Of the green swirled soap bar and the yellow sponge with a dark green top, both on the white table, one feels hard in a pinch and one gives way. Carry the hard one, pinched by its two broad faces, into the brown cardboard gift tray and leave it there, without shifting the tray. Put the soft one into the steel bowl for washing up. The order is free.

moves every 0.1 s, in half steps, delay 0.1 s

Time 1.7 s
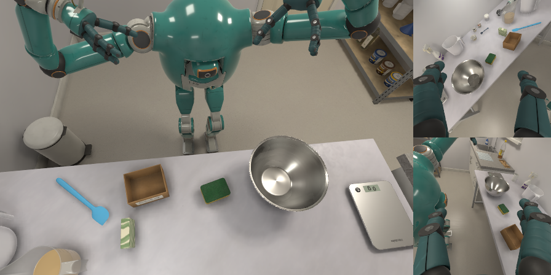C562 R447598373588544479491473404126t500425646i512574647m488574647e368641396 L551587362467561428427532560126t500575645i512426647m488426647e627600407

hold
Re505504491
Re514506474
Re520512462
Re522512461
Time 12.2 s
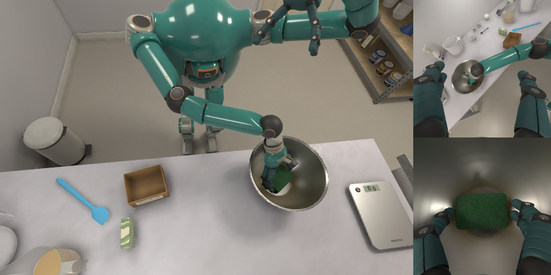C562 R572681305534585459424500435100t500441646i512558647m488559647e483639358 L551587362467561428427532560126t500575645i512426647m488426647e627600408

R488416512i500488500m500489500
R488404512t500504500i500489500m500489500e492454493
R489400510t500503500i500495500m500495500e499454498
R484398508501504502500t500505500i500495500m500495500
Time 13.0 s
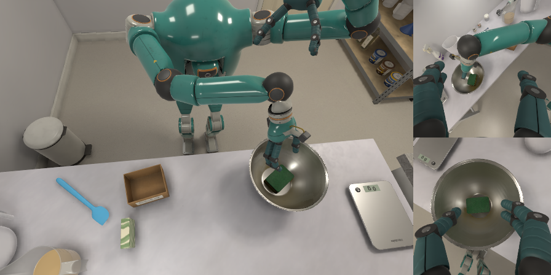C562 R562642308531585458420500440071t500453646i512540647m488542647e478619355 L552587363467561428427532560126t500575645i512426647m488426647e627600407

R404466479501512502500
R401480478502512504500t500500499m500499500
R400488476502512504500t500504500i500496500m500496500
R400494474501512502500t500502500i500501500m500500499
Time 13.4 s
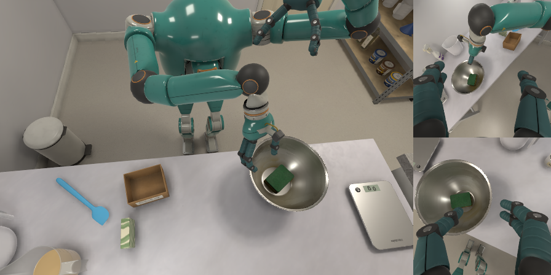C562 R541635304526586455415499447067t500456645i512540647m488540647e463616350 L551587362467561428427532560126t500575645i512426647m488426647e627600407

R400498474501512502500i500501500m500501500
R400500474501512502500e426514493
R401502473499512503500e428516496
R400506474499512503500
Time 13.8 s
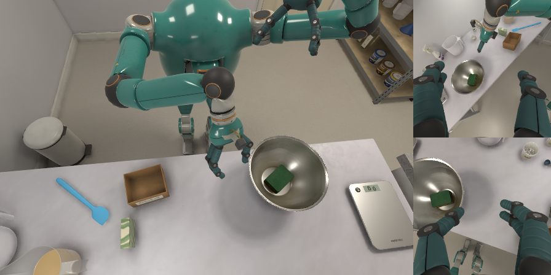C562 R519635298521586453410498455065t500458646i512540647m488540647e445618347 L551587362467561428427532560126t500575645i512426647m488426647e627600408

R400506476501512502500
R400506474501512502500
R401512473499512503500
R401514473498512501500
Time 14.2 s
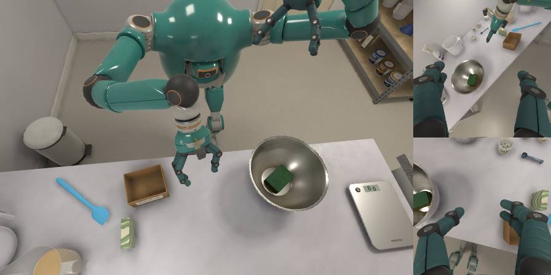C562 R496636293516586451407497464065t500458646i512540647m488541647e429620348 L551587362467561428427532560126t500575645i512426647m488426647e627600407

R402514475500512500500
R402518475501512502500
R402522475499512503500
R402524475498512501500
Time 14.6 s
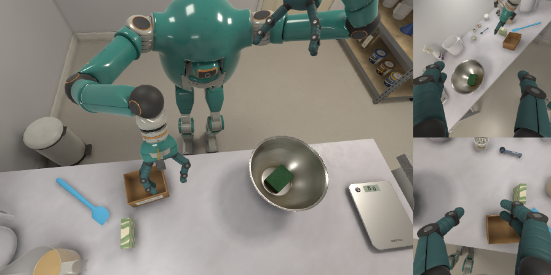C562 R475640287511586450404496472065t500458646i512540647m488541647e414623352 L551587362467561428427532560126t500575645i512426647m488426647e627600407

R405528471498512501500
R410536467498512501500
R417544464498512501500
R425554458498512501500
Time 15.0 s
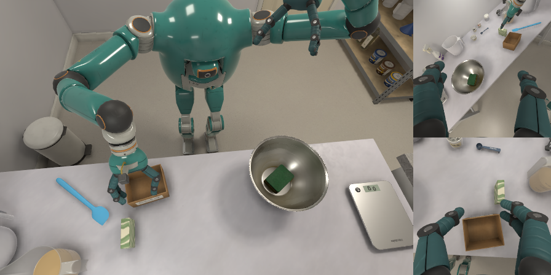C562 R454647281506585448402495481065t500458646i512540647m488541647e402626358 L551587362467561428427532560126t500575645i512426647m488426647e627600407

R439564454498510501500
R457568454498506501500
R475566456498504501500
R488552466
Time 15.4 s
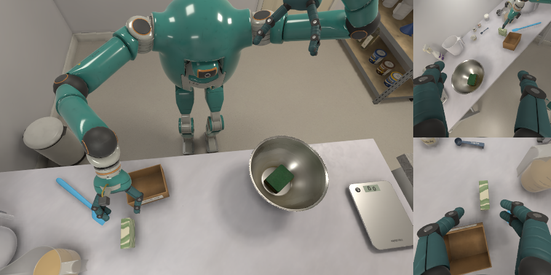C562 R442660271502585447401494487065t500458646i512540647m488541647e398632360 L551587362467561428427532560126t500575645i512426647m488426647e627600407

R498538477
R501518488
hold
hold
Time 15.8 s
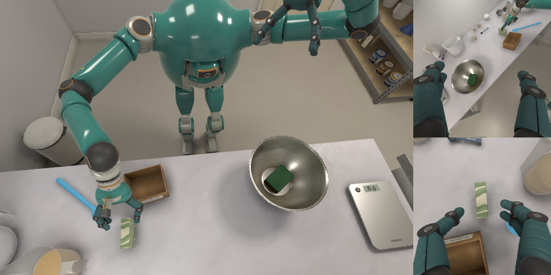C562 R441667267502584447401494488065t500458646i512540647m488541647e400635358 L551587362467561428427532560126t500575645i512426647m488426647e627600407

hold
R501520488t500508500i500492500m500492500
R502540475500502500500t500512500i500488500m500488500
R504550470t500512500i500488500m500488500
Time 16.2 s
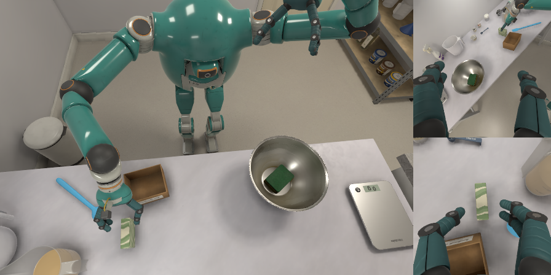C562 R441670265502584447401494488058t500462646i512537647m488537647e401636358 L551587363467561428427532560126t500575645i512426647m488426647e627600407

R504544471t500512500i500488500m500488500
R502532481t500513500i500488500m500487500
R501520488t500513500i500488500m500487500
R501510493t500503499i500498499m500498499
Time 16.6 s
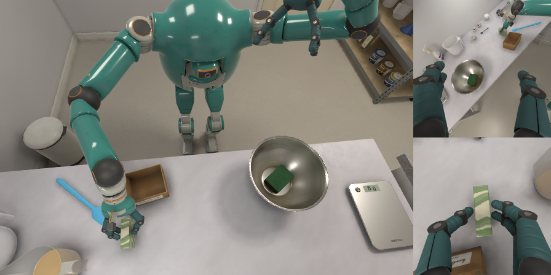C562 R442678260501585447401494488027t500478646i512522647m488522647e406640356 L551587362467561428427532560126t500575645i512426647m488426647e627600407

R501504497t500505498i500496499m500497499
Rt500508496i500494497m500494497
Rt500510496i500492497m500492497
Rt500510497i500492498m500492498
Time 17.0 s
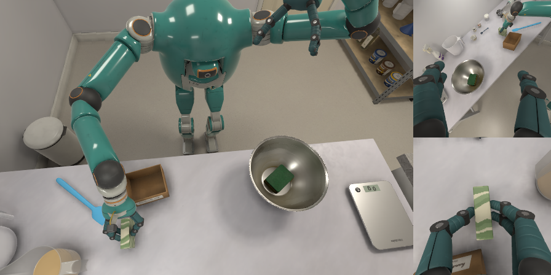C562 R442679259501584446401494488022t500481645i512520646m488520646e407641355 L551587362467561428427532560126t500575645i512426647m488426647e627600407

hold
hold
R499482503
R501460506
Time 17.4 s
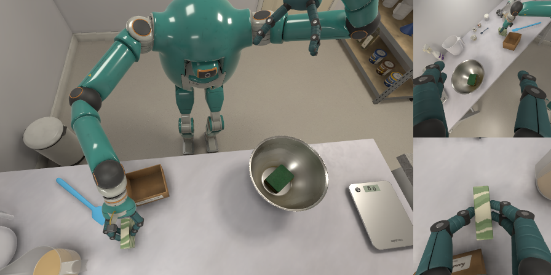C562 R442679259501585447401494489021t500481645i512519646m488520646e407641355 L551587362467561428427532560126t500575645i512426647m488426647e627600407

R501436513500498500500
R503424521500494500500
R507416534500492500500
R511422548500490500500
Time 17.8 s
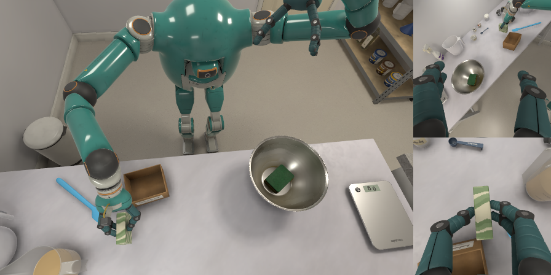C562 R443665263503584446401494486021t500481645i512519646m488519646e405635356 L551587362467561428427532560126t500575645i512426647m488426647e627600407

R517438565500490500500
R519458579502492499500
R520482590502492499500
R521500592502490499500e459506530
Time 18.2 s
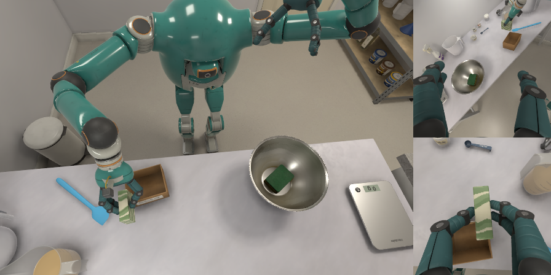C562 R447653278506584447402494479021t500481645i512519646m488519646e397630360 L551587362467561428427532560126t500575645i512426647m488426647e627600407

R519514584500492500500
R518522571500494500500
R513522551502496499500
R508516532
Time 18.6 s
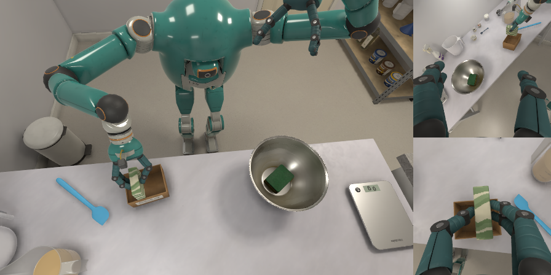C562 R451656295509584447404494474021t500481645i512519646m488519646e389631367 L551587362467561428427532560126t500575645i512426647m488426647e627600407

R504510514
R502502504
hold
hold
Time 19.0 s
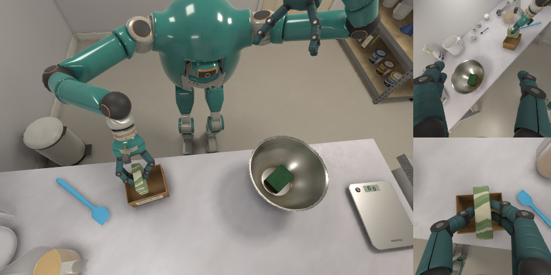C562 R452658297509584447404494474021t500481645i512519646m488519646e387631368 L551587362467561428427532560126t500575645i512426647m488426647e627600407

R500514500502498499500
R499530498
R499548498502500499500
R502556499
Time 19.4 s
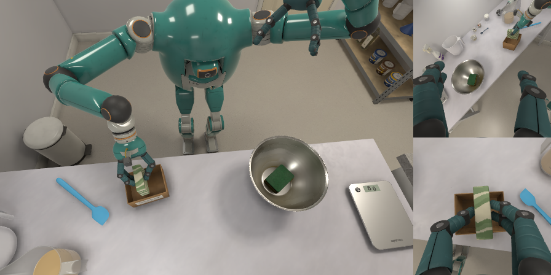C562 R451662297510585448404495473021t500481645i512519646m488519646e387633369 L551587362467561428427532560126t500575645i512426647m488426647e627600407

R503558501
R501550502
R501542502
R501534502
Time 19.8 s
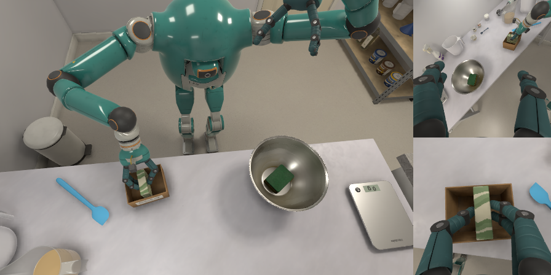C562 R452674297510585448404495473021t500481645i512519646m488519646e386638370 L551587362467561428427532560126t500575645i512426647m488426647e627600407

R500522500
R500512500
R500504500
R498504501
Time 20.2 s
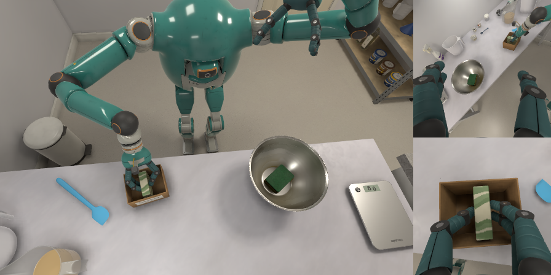C562 R452678297510585448404495473021t500481645i512519646m488519646e386640370 L551587362467561428427532560126t500575645i512426647m488426647e627600407

hold
hold
Rt500507497i500494498m500494498
R497502499t500502499i500498499m500498499
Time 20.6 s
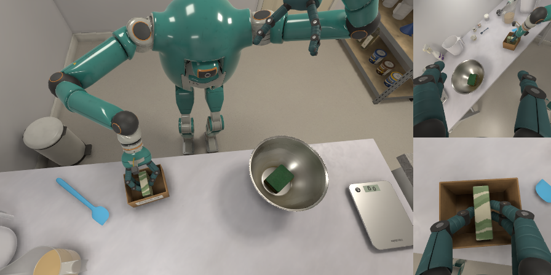C562 R452678297510585448404495473021t500481645i512519646m488519646e386640370 L551587362467561428427532560126t500575645i512426647m488426647e627600407

Rt500499500i500501500m500501500
Rt500498500i500503500m500503500
Rt500497500i500504500m500504500
R500500500t500496500i500505500m500505500
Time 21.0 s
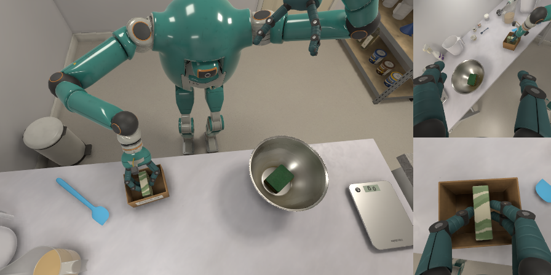C562 R452679297510585448404495473025t500478645i512521646m488521646e386640370 L551587362467561428427532560126t500575645i512426647m488426647e627600407

Rt500495500
R502496499
R500482500
R500464500
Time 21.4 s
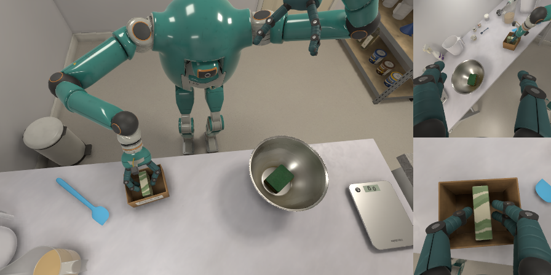C562 R452678297510585448404495473035t500473645i512525646m488525646e386640370 L551587362467561428427532560126t500575645i512426647m488426647e627600407

R499444503
R497430508
R496418520
R494416529
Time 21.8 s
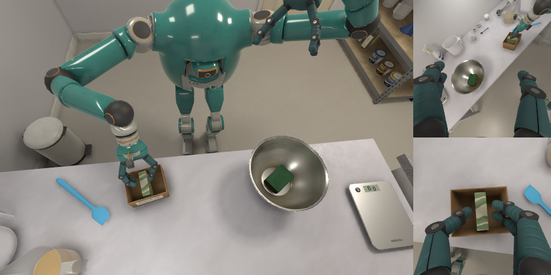C562 R451665298510585448404495473035t500473645i512525646m488525646e386635370 L551587362467561428427532560126t500575645i512426647m488426647e627600407

R492424539
R492436545
R493454541
R493470532
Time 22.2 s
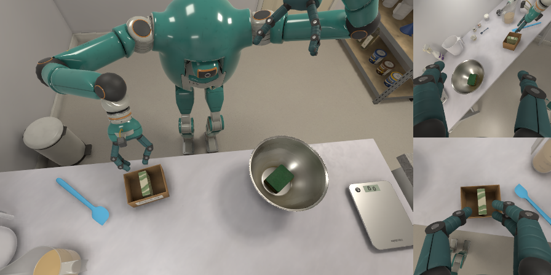C562 R450649307510585448404495473035t500473645i512525646m488525646e384627372 L551587362467561428427532560126t500575645i512426647m488426647e627600407

R495484518501500502500
hold
hold
hold
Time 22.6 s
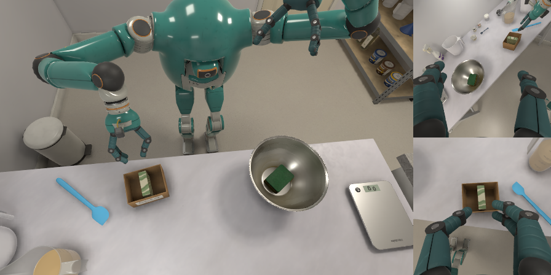C562 R449646311510585448404495473035t500473645i512525646m488525646e382625374 L551587362467561428427532560126t500575645i512426647m488426647e627600407

hold
hold
hold
hold
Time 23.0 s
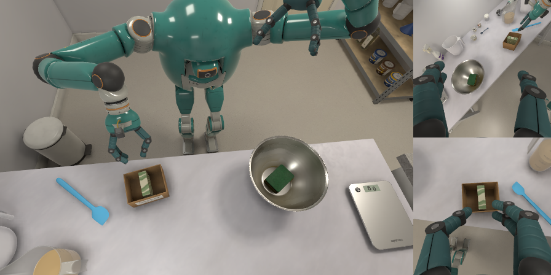C562 R449646310510585448404495473035t500473645i512525646m488525646e383625374 L551587362467561428427532560126t500575645i512426647m488426647e627600407

hold
hold
hold
hold
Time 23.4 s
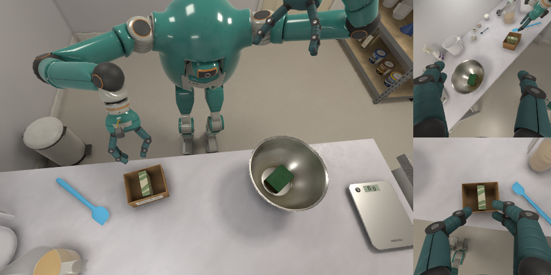C562 R449646310510585448404495473035t500473645i512525646m488525646e383625374 L551587362467561428427532560126t500575645i512426647m488426647e627600407

hold
hold
hold
hold
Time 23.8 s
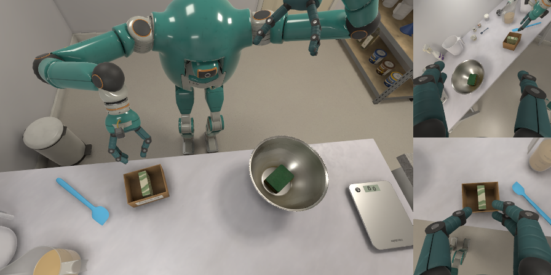C562 R449646310510585448404495473035t500473645i512525646m488525646e383625374 L551587362467561428427532560126t500575645i512426647m488426647e627600407

done
